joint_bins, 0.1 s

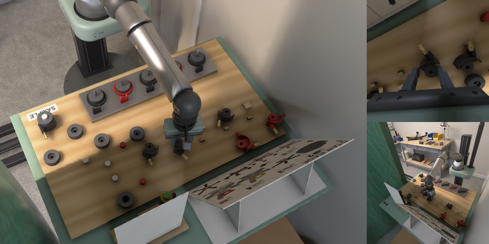R joints 7 59 16 49 -15 74 25, 736 -2 847, 0 0 -100, -33 -94 0, 43. Torso joints 422. Camera 1214 -358 1988, -41 30 -86, 49 87 7

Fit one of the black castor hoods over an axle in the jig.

127 120 128 134 129 129 131 73 128
